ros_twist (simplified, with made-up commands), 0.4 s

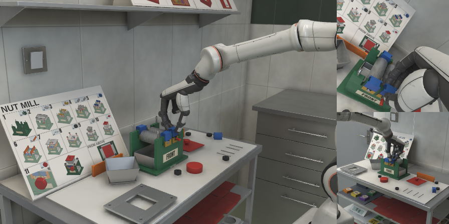R 626 91 151, 3 2 -100, 99 13 3, 16, tips 21 47 176, 34 83 178, 9 85 177, -15 61 79, -31 59 72. Base. Camera -190 907 530, 69 -67 -27, -69 -72 2

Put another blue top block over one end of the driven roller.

twist: {linear: {x: 0.000, y: 0.000, z: -0.006}, angular: {x: 0.00, y: -0.01, z: 0.00}}
gripper: {position: 0.001}
thumb: {thumb_x: 0.000, thumb_y: 0.000, thumb_z: 0.000}
index: {index_x: 0.000, index_y: 0.000, index_z: 0.000}
middle: {middle_x: 0.000, middle_y: 0.000, middle_z: 0.000}
ring: {ring_x: 0.000, ring_y: 0.000, ring_z: 0.000}
little: {little_x: 0.000, little_y: 0.000, little_z: 0.000}
cmd_vel: {linear: {x: 0.000, y: 0.000}, angular: {z: 0.000}}
